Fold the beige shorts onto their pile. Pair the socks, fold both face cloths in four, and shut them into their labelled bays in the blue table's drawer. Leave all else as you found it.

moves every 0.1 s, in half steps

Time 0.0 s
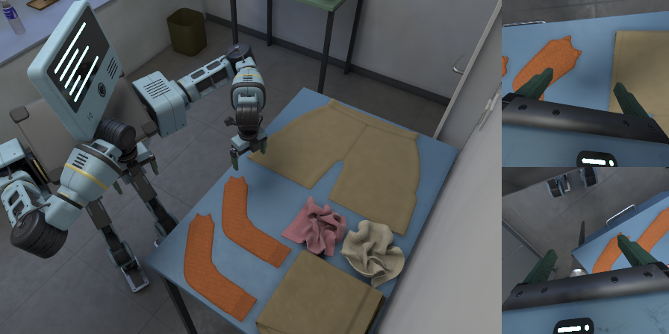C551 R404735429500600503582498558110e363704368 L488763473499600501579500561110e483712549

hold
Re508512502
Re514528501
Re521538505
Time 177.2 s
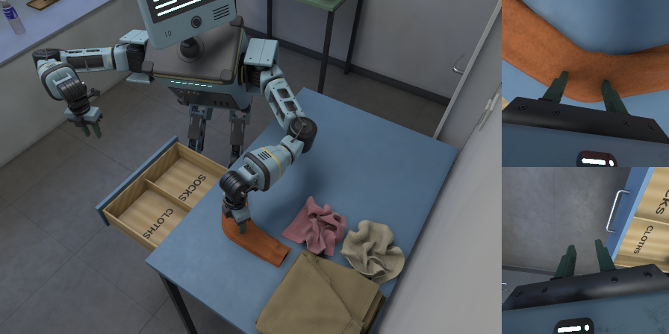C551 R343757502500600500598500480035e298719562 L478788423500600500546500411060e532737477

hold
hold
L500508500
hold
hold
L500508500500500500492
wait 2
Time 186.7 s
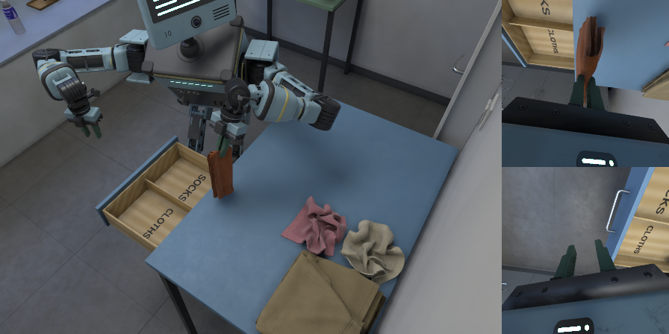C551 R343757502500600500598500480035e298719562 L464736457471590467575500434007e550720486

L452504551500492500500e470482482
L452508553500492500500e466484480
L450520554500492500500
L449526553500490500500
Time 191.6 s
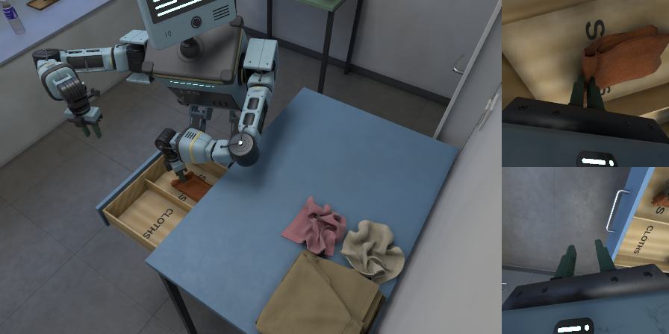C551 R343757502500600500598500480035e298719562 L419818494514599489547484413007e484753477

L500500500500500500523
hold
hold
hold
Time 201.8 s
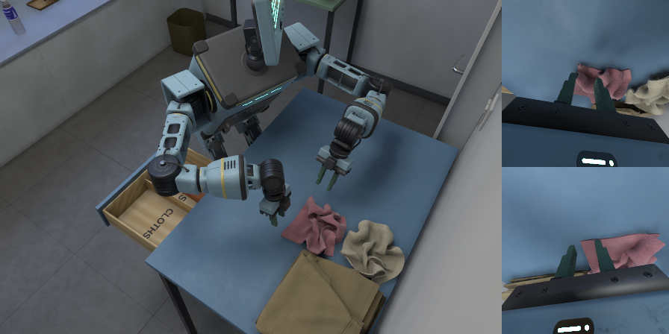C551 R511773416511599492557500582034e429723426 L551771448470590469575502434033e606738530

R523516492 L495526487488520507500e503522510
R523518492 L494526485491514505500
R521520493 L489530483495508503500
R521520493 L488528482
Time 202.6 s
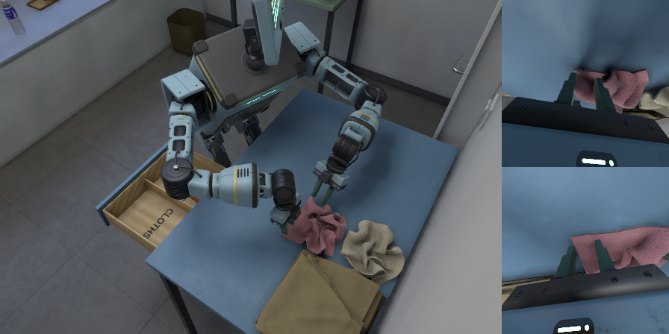C551 R520781413511599492557500582034e437726425 L546783441463587466567500426033e603745528

L494508494
hold
hold
L500500500500500500497
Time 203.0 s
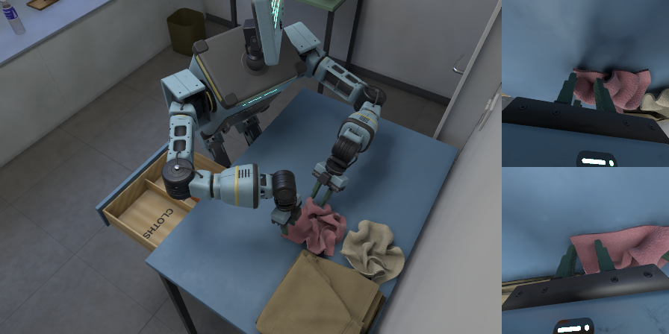C551 R520782413511599492557500582034e438727425 L546783441463587466567500426031e602746527

R500500500 L500500500500500500496
R503504501 L499502498
R503506501 L496504497500500500503
R503510501 L494508494
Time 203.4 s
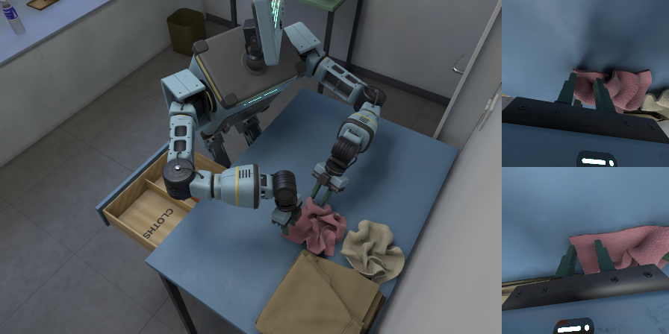C551 R521782413511599492557500582034e438727425 L546784441463587466567500426032e602746527

R505512502 L493510492
R505512502 L493512492
R505512502 L495510491
R504510500 L496508493
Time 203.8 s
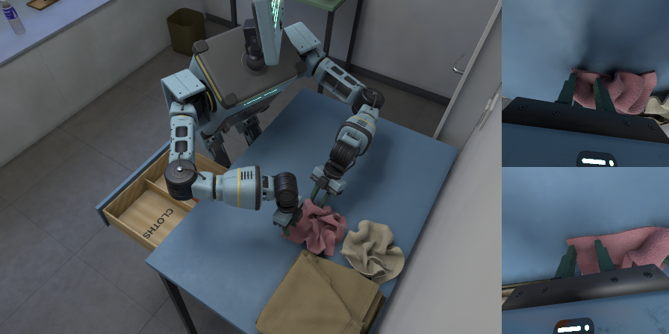C551 R522785414511599492557500582034e439728425 L544786439463587466567500426032e600747525

R504508500 L497506495
L498504496
hold
R500500500500500500497
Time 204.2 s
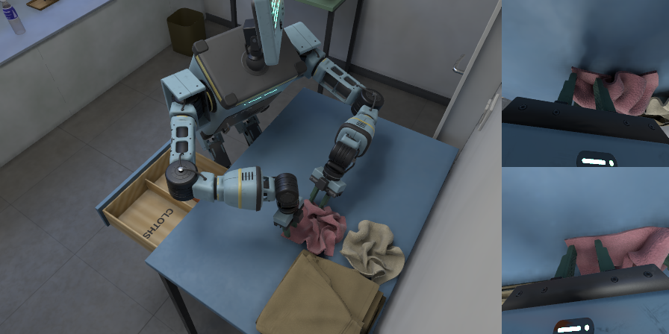C551 R522786414511599492557500582034e440729425 L544787438463587466567500426032e600747525

hold
hold
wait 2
L500502500
R500504500 L500504500
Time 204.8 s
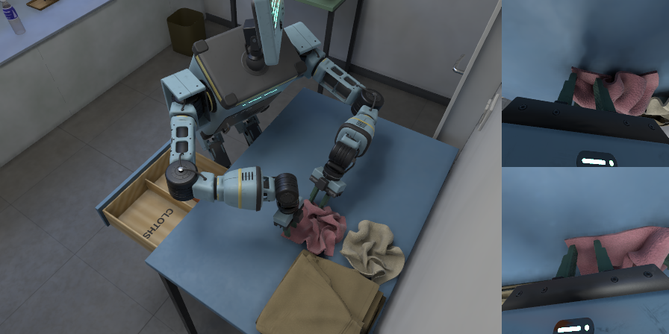C551 R522786414511599492557500582031e440729425 L544787438463587466567500426032e600747525

R500506500 L500506500
R500508500 L500506500
R500508500 L500506500
L500508500
R500506500500500500500
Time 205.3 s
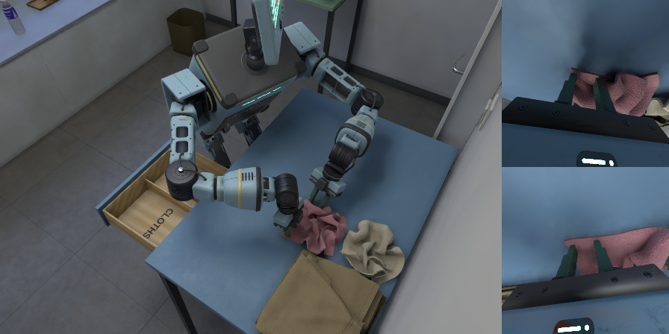C551 R522787414511599492557500582031e440729425 L544787438463586466567500426032e600748525

R500508500
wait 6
R500506500500500500494 L500508500502500499494
hold
R500508500
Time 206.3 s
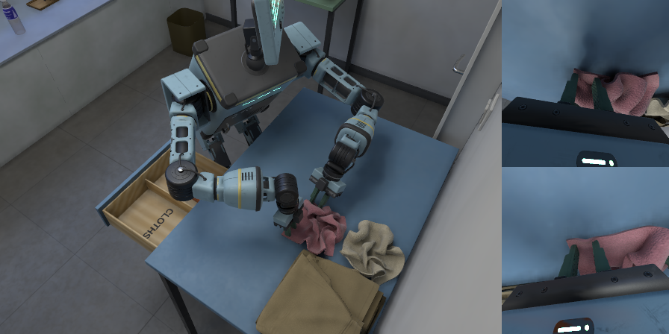C551 R522787414512599491557501582025e440729425 L544787438463586466567500426026e599748525

hold
R500508500501500502494 L500508500501500502493
hold
R500508500500500500492 L500508500502500499492
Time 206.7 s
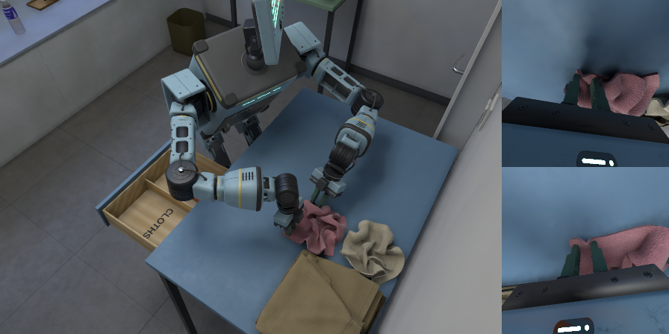C551 R523787414511599491557501582015e440729425 L544787438462586466567500426015e600748525

hold
R497508499500500500494 L500508500502500499495
hold
R499508498 L500508500500500500495
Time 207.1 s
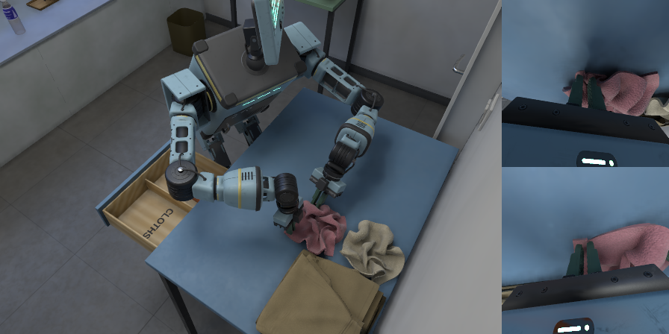C551 R522787414512599491557501582008e440729425 L544787438463586466567500426008e599748525

L500508500502500499495
L500510500
hold
hold
L500508500
hold
hold
hold
hold
hold
hold
hold
hold
hold
hold
hold
hold
L500508500
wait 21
L500510500
hold
L500508500
hold
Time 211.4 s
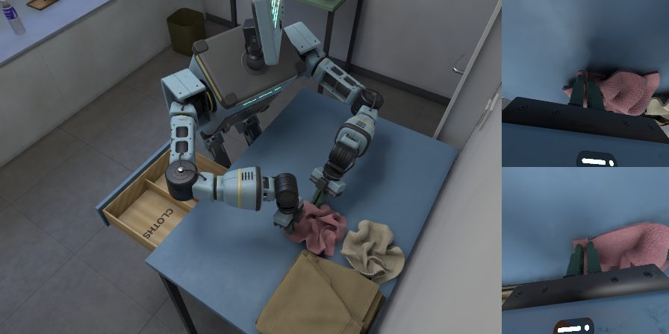C551 R522787414512599491557501582008e440729425 L544787438463586466567500426008e599748525

hold
hold
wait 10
R499506498 L503506505
R498502501 L505502509
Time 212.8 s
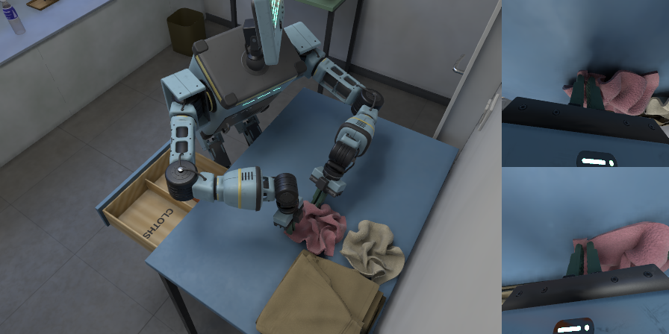C551 R522787414512599491557501582007e440729425 L544787439463586466567500426007e600748525

R498498501 L508496514
R498494501 L508490519
R498490501 L510486522
R499486503 L511482524500502500490
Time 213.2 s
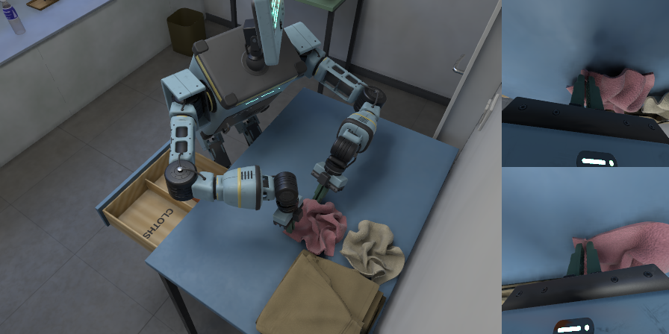C551 R522785414511599491557501582007e439729425 L546784443463587467567500426006e602747528

R499484503 L512480523
R499486503 L510480522
R498488501 L509480520
R498488501 L508482519
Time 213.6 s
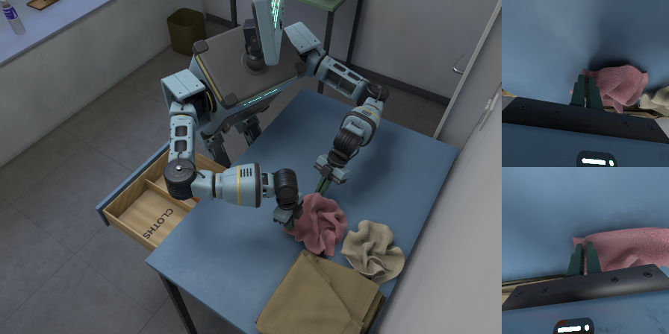C551 R522782415511599491557501582007e439727425 L548780447463587466567500425005e606745532

R498490501 L509486516
R498494501 L507492512
R500496500 L503496505
hold
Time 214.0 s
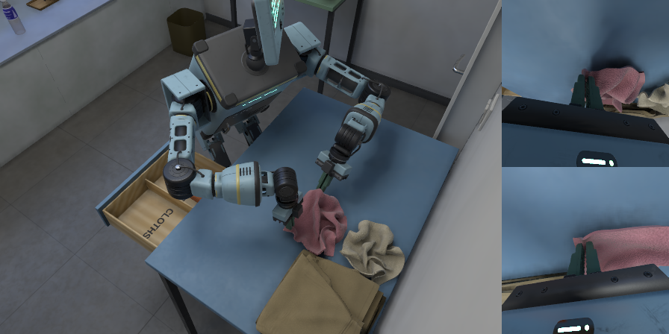C551 R522781415511599491557501582006e439727425 L549778449463587467567500425005e607745534

R500500500500500500495
hold
hold
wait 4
R501490502 L500490504502500499500
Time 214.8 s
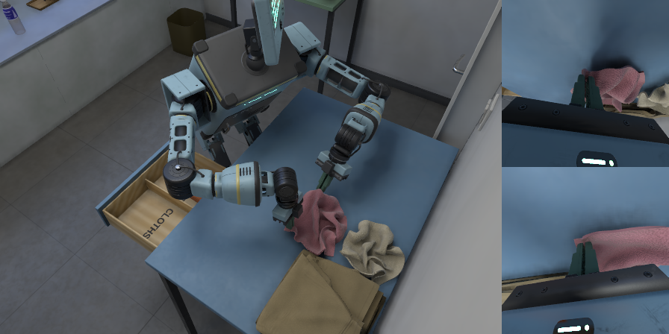C551 R522781415511599491557501582002e439727425 L549778449463587467567500425005e607745534

R503478505 L502480508
R503466510 L505468513504498498500
R502460512 L507462517503498496500
R502454512501502502500 L507456517503500496500e509464504
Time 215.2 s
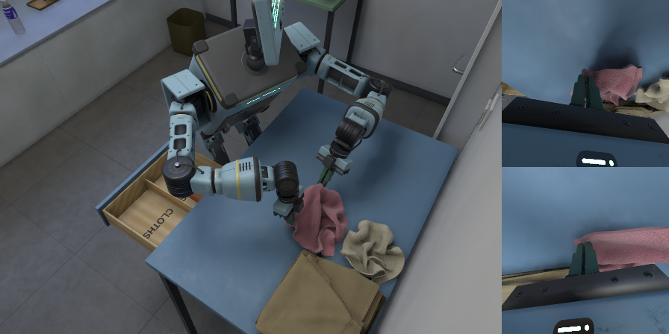C551 R522775416511599491557501582002e439724426 L550773451464588468567500426005e608741534

R505450513 L506452519503500496500e506466503
R506448515 L507450521504500495500e508466507
R506446515 L509450520504500495500e508468507
R506448515 L510452522504500495500
